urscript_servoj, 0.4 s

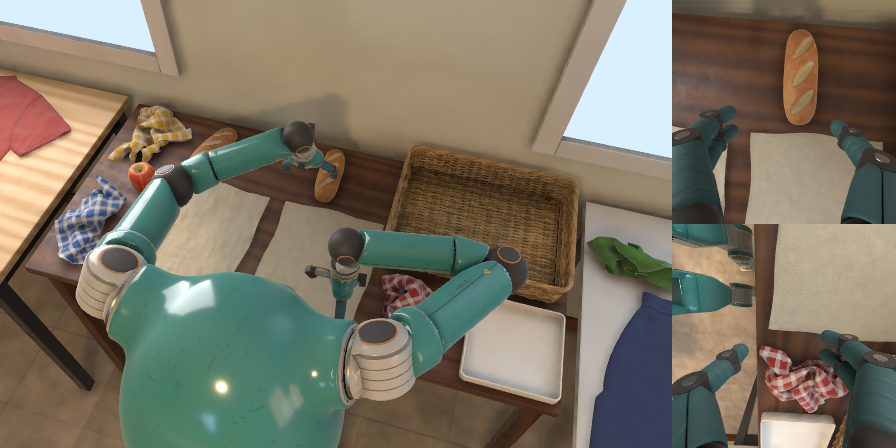R joints 76 53 -68 143 78 -93 96, 261 -118 891, -1 0 -100, 99 14 -1, 79, tips 0 -49 145, 12 48 147, -12 48 147. L joints 76 29 -51 77 -134 87 -34, 623 74 883, 39 2 -92, 3 -100 -1, 104, tips 0 61 146, 12 -60 147, -12 -60 147. Torso joints 467. Base. Camera -331 -261 2050, 56 15 -81, 29 -96 2
servoj([1.3309, 0.9302, -1.1841, 2.4896, 1.3653, -1.6280, 1.6710]) # right
rq_move(94) # right
set_thumb([0.000, -0.049, 0.145]) # right
set_index([0.012, 0.048, 0.147]) # right
set_middle([-0.012, 0.048, 0.147]) # right
servoj([1.3249, 0.5038, -0.8843, 1.3383, -2.3427, 1.5157, -0.5961]) # left
rq_move(44) # left
set_thumb([0.000, 0.061, 0.146]) # left
set_index([0.012, -0.060, 0.147]) # left
set_middle([-0.012, -0.060, 0.147]) # left
set_torso([0.467])
set_base([0.000, 0.000, 0.0000])

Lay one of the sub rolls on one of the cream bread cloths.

servoj([1.3049, 0.9299, -1.1863, 2.5001, 1.3389, -1.6333, 1.8035]) # right
set_index([0.012, 0.048, 0.146]) # right
set_middle([-0.012, 0.048, 0.146]) # right
servoj([1.3827, 0.3806, -0.9214, 1.1306, -2.3967, 1.4062, -0.6037]) # left
set_thumb([0.000, 0.062, 0.146]) # left
set_base([0.000, 0.000, -0.0001])
